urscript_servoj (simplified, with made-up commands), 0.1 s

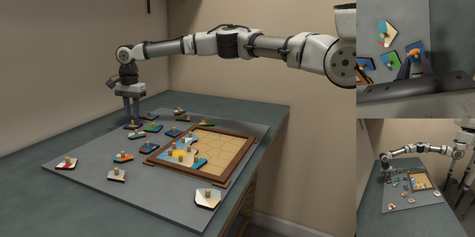R joints 30 94 -104 52 102 -82 106, 916 -58 66, 0 0 -100, 100 7 0, 28. Torso joints 633. Base. Camera 294 650 390, 48 -81 -35, -86 -50 -1
servoj([0.5234, 1.6474, -1.8113, 0.9017, 1.7843, -1.4319, 1.8507])
rq_move(190)
set_torso([0.633])
set_base([0.000, 0.000, 0.0000])

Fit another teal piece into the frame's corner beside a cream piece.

servoj([0.5197, 1.6393, -1.8134, 0.8947, 1.7763, -1.4225, 1.8511])
set_base([0.000, 0.000, 0.0001])
